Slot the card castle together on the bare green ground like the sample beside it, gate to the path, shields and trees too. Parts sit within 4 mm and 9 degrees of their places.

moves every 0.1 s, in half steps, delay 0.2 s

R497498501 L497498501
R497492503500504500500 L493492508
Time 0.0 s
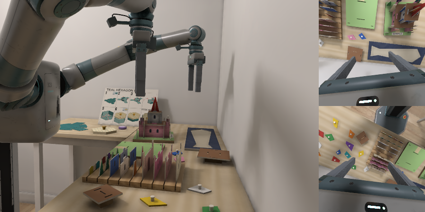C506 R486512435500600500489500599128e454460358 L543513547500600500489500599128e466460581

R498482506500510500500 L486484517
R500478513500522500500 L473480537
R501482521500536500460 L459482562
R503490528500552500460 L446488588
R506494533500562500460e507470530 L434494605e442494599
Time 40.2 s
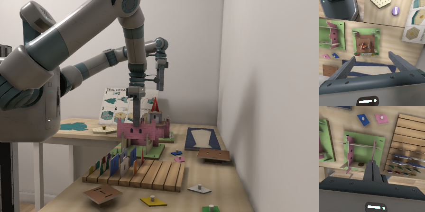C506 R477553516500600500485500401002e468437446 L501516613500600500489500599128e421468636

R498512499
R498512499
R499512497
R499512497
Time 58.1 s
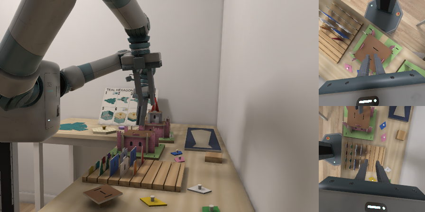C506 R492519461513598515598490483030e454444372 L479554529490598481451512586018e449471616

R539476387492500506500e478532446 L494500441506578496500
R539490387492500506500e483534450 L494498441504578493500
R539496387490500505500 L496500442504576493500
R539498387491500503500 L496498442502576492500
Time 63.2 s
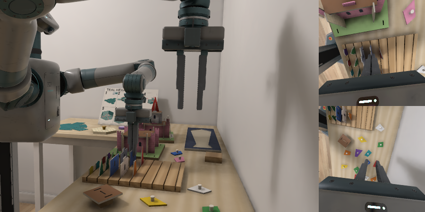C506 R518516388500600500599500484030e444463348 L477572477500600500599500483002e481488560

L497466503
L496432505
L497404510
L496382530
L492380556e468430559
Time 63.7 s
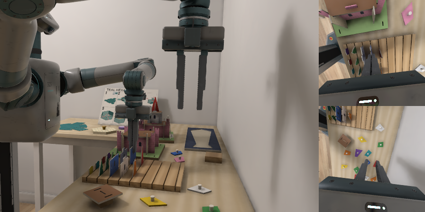C506 R518516388500600500599500484030e444463348 L477567477500600500599501483002e480485560

L488400593
L485430621500500500500
L483462642500498500500
L483484648e447506643
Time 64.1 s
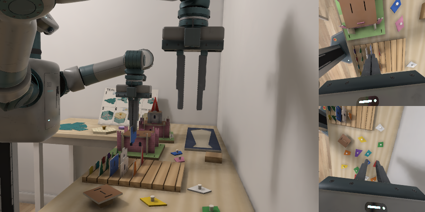C506 R518516388500600500599500484030e444463348 L476546487500600500599500483002e473473575

L482496650e439512640
L482500646502498501500
L482506631
L485512609
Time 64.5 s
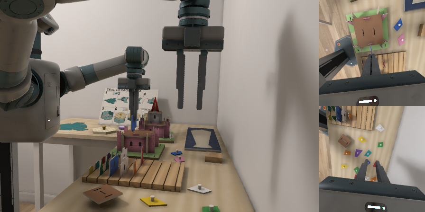C506 R518516388500600500599500484030e444463348 L474543512500600499599500484002e463474600

L490524575
L494528542
L496524518
hold
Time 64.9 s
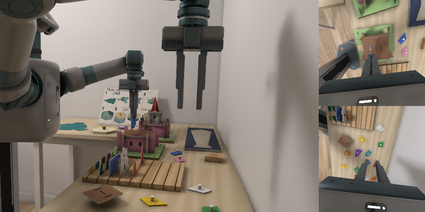C506 R518516388500600500599500484030e444463348 L472546530500600500599500485002e455479613

hold
hold
hold
hold
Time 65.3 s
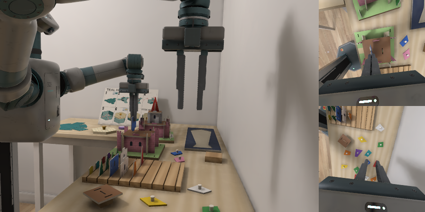C506 R518516388500600500599500484030e444463348 L472548531500600500599500485002e455480614

L498502499
L499504497
L499508497
L498512499
L497514501
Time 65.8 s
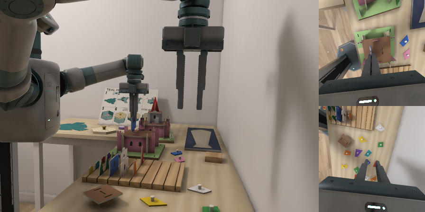C506 R518516388500600500599500484030e444463348 L472549530500600500599500485002e456481614

L497514503
L497512503
L497512501
L497508501
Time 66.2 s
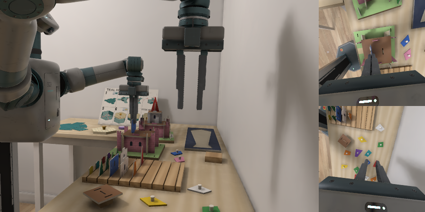C506 R518516388500600500599500484030e444463348 L472552530500600500599500485002e456482614

hold
hold
L497500501500502500510
L497500501500502500507
hold
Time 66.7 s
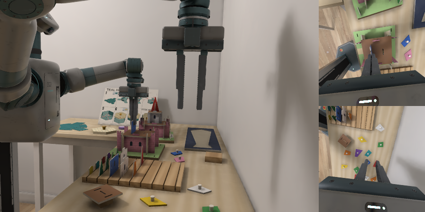C506 R518516388500600500599500484030e444463348 L472553530500600500599500485002e457483614

hold
hold
hold
hold
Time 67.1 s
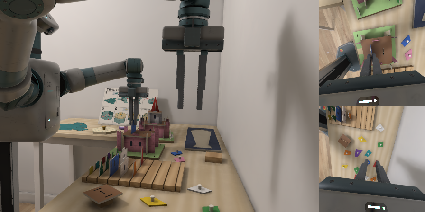C506 R518516388500600500599500484030e444463348 L472553530500600500599500484007e457483614

hold
hold
L497486501
L497466501
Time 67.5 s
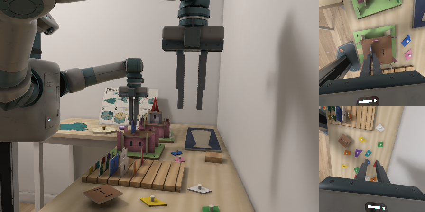C506 R518516388500600500599500484030e444463348 L472553530500600500599500484007e457483614

L499426502e486456498
L499398502e480440496
L497414501
L496450501
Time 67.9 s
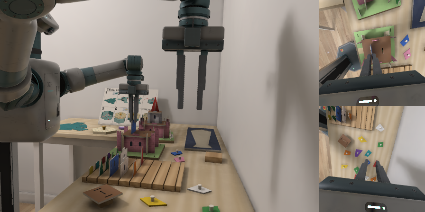C506 R518516388500600500599500484030e444463348 L472548530500600500599500484007e456480613

hold
hold
hold
hold
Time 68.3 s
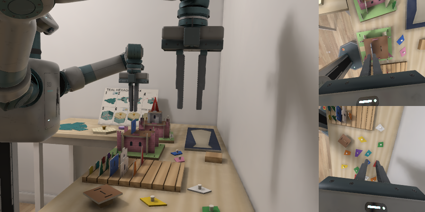C506 R518516388500600500599500484030e444463348 L472537530500600500599500484007e453473613

hold
B496496499
B488488497
B478476494
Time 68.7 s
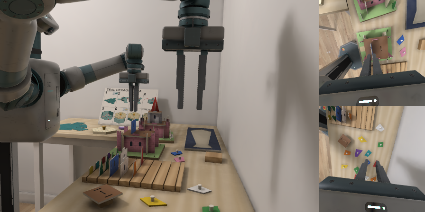C506 R518516388500600500599500484030e444463347 L472537530500600500599500484007e453473612

B469466492
R491498489 B462460490
B459457489
B460458489
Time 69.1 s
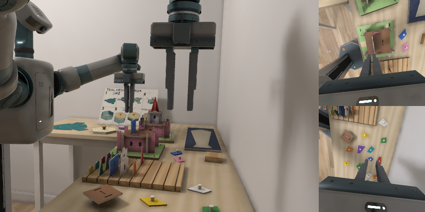C506 R507516374500600499598500482030e430463331 L464537517500600500598500482007e445473596

B464462491
L503502505 B471469492
B480479494
B491490497
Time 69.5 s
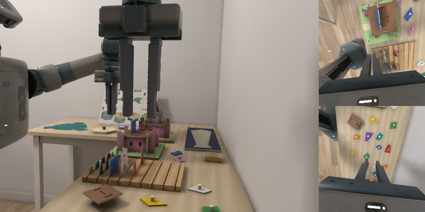C506 R490516352500600500598500480030e416463316 L451537496500600501598500479007e437473580

hold
hold
hold
hold
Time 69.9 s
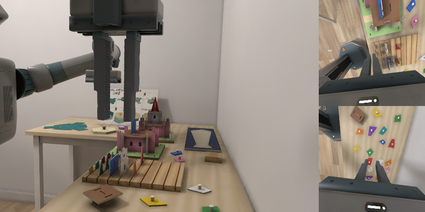C506 R485516345500600500598500479030e410463309 L447537490500600500598500478007e433474574

hold
hold
hold
hold
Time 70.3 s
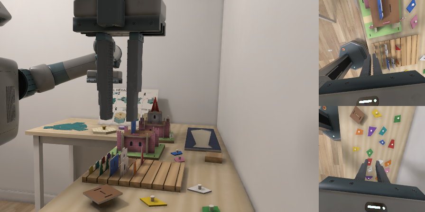C506 R485516345500600500598500479030e409463309 L447537489500600500598500478007e434473573

hold
hold
hold
L500490494
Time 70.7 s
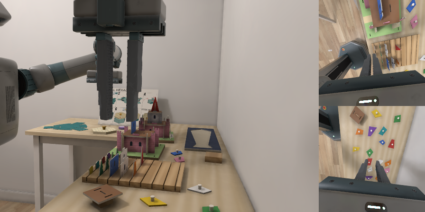C506 R485516345500600500598500479030e409463309 L447537490500600500598500478007e434473573

L505484485500500500511
L515482467500498500500
L521490450
L530506428500498500500
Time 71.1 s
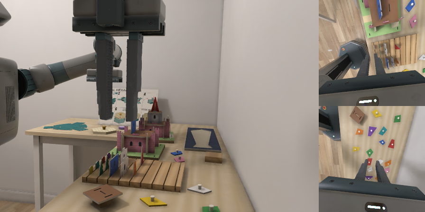C506 R485516345500600500598500479030e409463309 L448536488500600500598500478018e434473572

L537526413500498500500
L542552404500496500500e558520406
L545574401e559534404
L542592404499496497500e556546407
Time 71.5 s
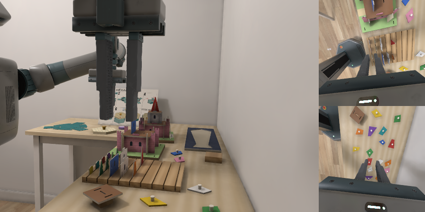C506 R485516345500600500598500479030e409463309 L453538475499600501598501480018e441472561

L540600410e551560414
L531594426e541558425
L525582443498498499500e531554445
L516560465
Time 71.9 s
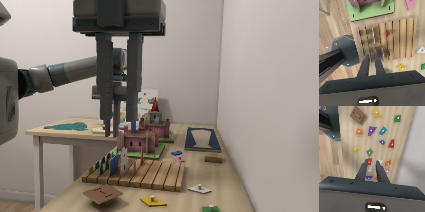C506 R485516345500600500598500479030e409463309 L461555457499600501598501482018e452481541

L506540481
L502518494
L498506499499500497500
hold
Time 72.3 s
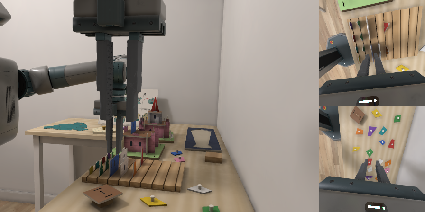C506 R485516345500600500598500479030e409463309 L464563452499600501598501483018e455486536

hold
hold
L499506502
L498514499
L498528499
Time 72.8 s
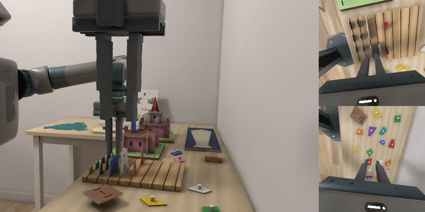C506 R485516345500600500598500479030e409463309 L464564452500600500598500483018e455486536

L498538499500498500500
L499536502
L499528502
L499514502
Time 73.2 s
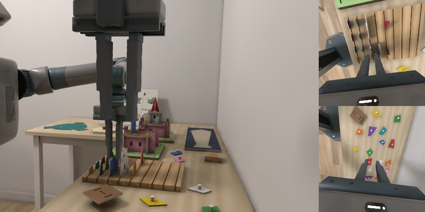C506 R485516345500600500598500479030e409463309 L464569452500600500599500483018e456490536

L497506501
hold
hold
L497498501500500500481
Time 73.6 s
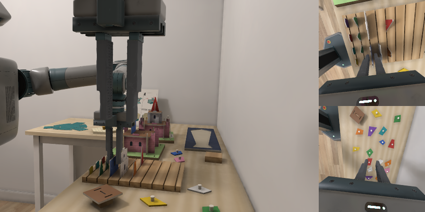C506 R485516345500600500598500479030e409463309 L464572452500600500599500483018e456492536

hold
hold
hold
hold
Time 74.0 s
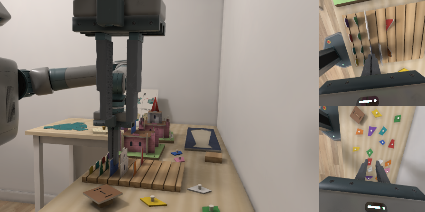C506 R485516345500600500598500479030e409463309 L464572452500600501599500483002e456492536

hold
L499486502
L499468504
L499434504e492462506
L499404510e486444512
L503384528e479436527
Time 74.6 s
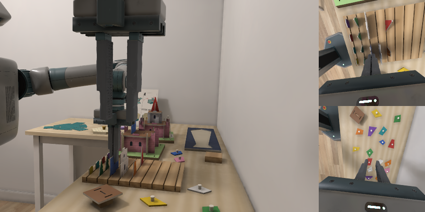C506 R485516345500600500598500479030e409463309 L464567452500600500599500483002e455489536

L510380552e470436545
L520400587e463452574
L528426612
L534460633
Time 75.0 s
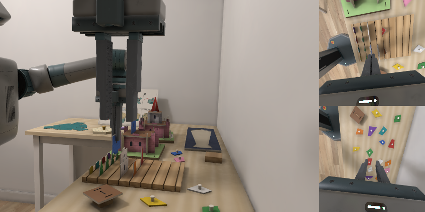C506 R485516345500600500598500479030e409463309 L466548459500600500599500483002e450478543

L536482640500500500500
L535494644e450518608
L535498644e448520601
L535498644e447520592
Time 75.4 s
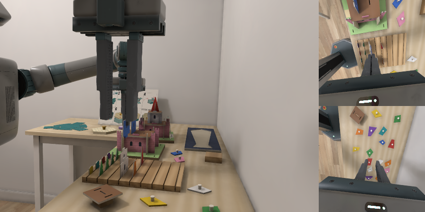C506 R485516345500600500598500479030e409463309 L471543479500600500599500483002e445478558

L535498644e447524584
L535500642e445522579
L536500640e448522569
L532506626e456524557
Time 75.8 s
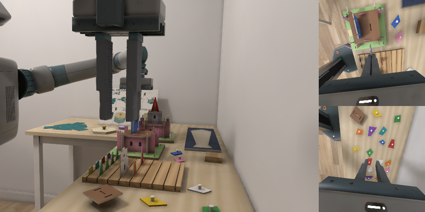C506 R485516345500600500598500479030e409463309 L479543507500600500599500483002e433482578

L526512607e464522545
L516522575
L508528545503498499500
L503522518
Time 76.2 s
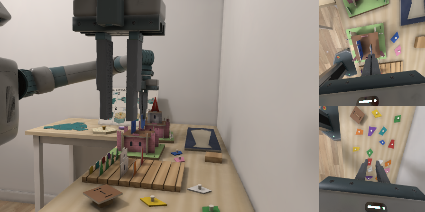C506 R485516345500600500598500479030e409463309 L484545524500600500599500483002e427485586

L500512506
hold
hold
hold
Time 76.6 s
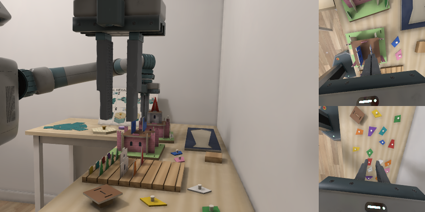C506 R485516345500600500598500479030e409463309 L485548528500600501599500484002e425488589

hold
L498500499498500499500
L498504499
L498508499
L498512499
L498514499
L497514501
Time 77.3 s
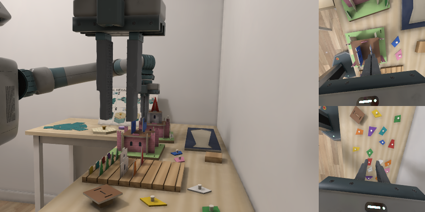C506 R485516345500600500598500479030e409463309 L485549528500600500599500484002e425489589

L497512501
L497514501
L497512501
hold
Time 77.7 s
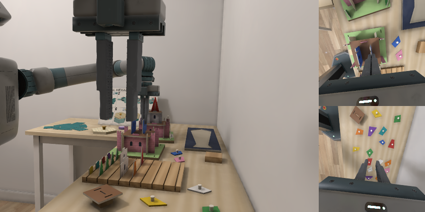C506 R485516345500600500598500479030e409463309 L485551528500600500599500484002e425489589

hold
hold
L499500502500500500510
L499500502500500500507
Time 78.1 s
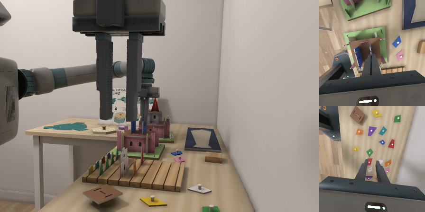C506 R485516345500600500598500479030e409463309 L485553528500600500599500484002e425490589

hold
hold
hold
hold
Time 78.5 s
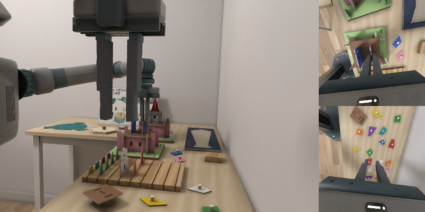C506 R485516345500600500598500479030e409463309 L485553528500600500599500484007e425490589

hold
hold
hold
hold
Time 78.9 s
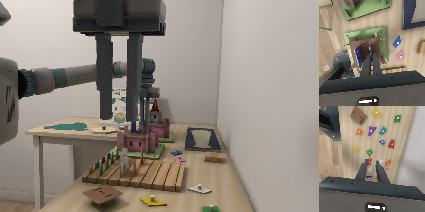C506 R485516345500600500598500479030e409463309 L485553528500600500599500484007e425490589

L498488499
L498476499
L498454499
L497436501
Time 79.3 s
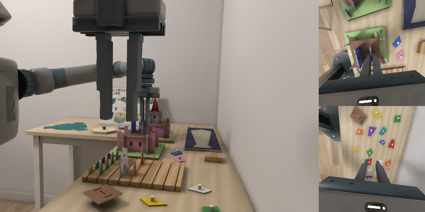C506 R485516345500600500598500479030e409463309 L485553528500600500599500484007e425490589

L497422497e500458487
L494420492
L489434475
L482452458500500500511
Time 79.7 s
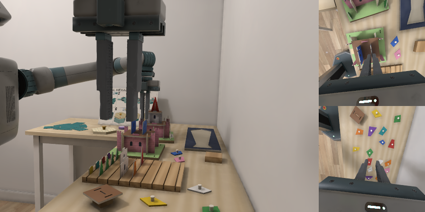C506 R485516345500600500598500479030e409463309 L485542528500600500599500484007e425484588

L476474431
L470490412
L465502396
L461512388e543486445
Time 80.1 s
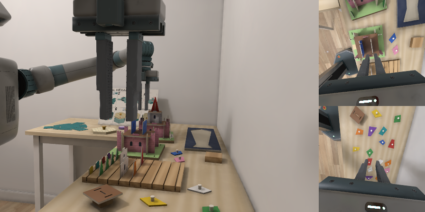C506 R485516345500600500598500479030e409463309 L482534520501600500599499484018e428480583

L460530386499502502500e547494440
L460550386e550504437
L461576388e555524436
L463594393e555536434
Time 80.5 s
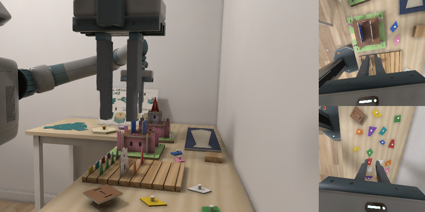C506 R485516345500600500598500479030e409463309 L476537501500600501599500484018e435478573

L469598410e551546441
L473590428e542544450
L481566454
L487544475
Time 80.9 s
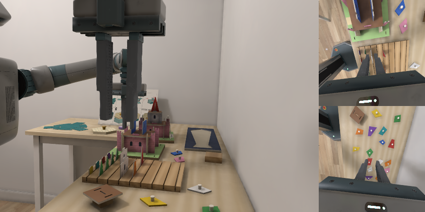C506 R485516345500600500598500479030e409463309 L471551485500600501599500483018e442482564

L493522489
hold
hold
hold
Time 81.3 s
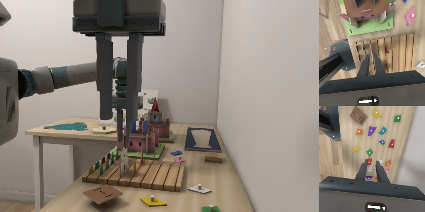C506 R485516345500600500598500479030e409463309 L468560478500600500599500483018e446487560

hold
hold
hold
hold
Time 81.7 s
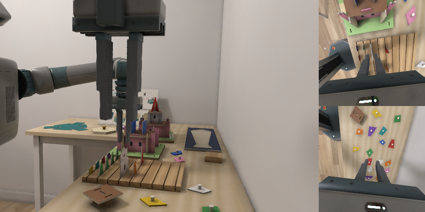C506 R485516345500600500598500479030e409463309 L468560478500600500599500483018e446487560

hold
hold
L497508501
L497520501
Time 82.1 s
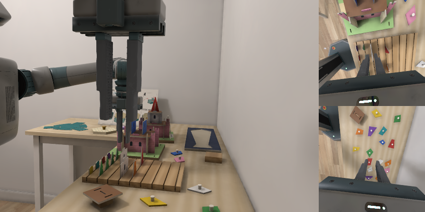C506 R485516345500600500598500479030e409463309 L468560478500600500599500483018e446487560

L497542503
L499556504
L499554502
L499542502
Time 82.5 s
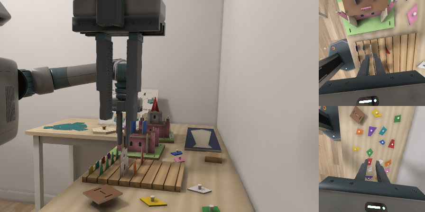C506 R485516345500600500598500479030e409463309 L468565478500600500599500483018e447491560

L497522501
hold
hold
hold
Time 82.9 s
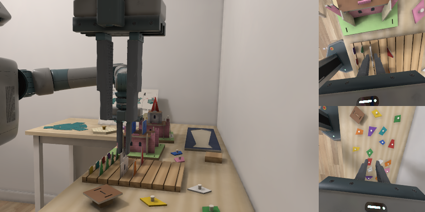C506 R485516345500600500598500479030e409463309 L468572478500600500599500483018e448494560

L497498501498500499481
hold
hold
hold
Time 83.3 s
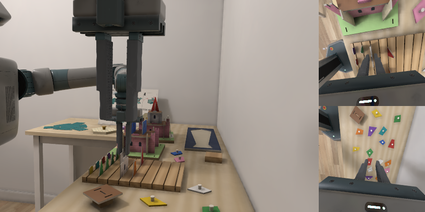C506 R485516345500600500598500479030e409463309 L468572478500600500599500483002e447494560

hold
hold
L499486502
L499470502
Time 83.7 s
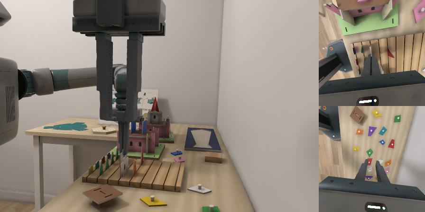C506 R485516345500600500598500479030e409463309 L468572478500600499599500483002e447494560

L499440504500502500500e494462498
L498414506501504498500e489446501
L502386520501514498500e480436510
L503370537500526500500e472438522
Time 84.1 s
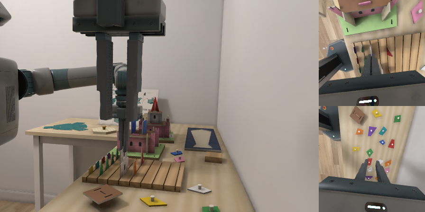C506 R485516345500600500598500479030e409463309 L468566478500600499598500483002e446489561

L508364558500544500500e463444536
L511370575502558501500e458454545
L513390588502566501500e458472550
L514414593502570501500e460488552
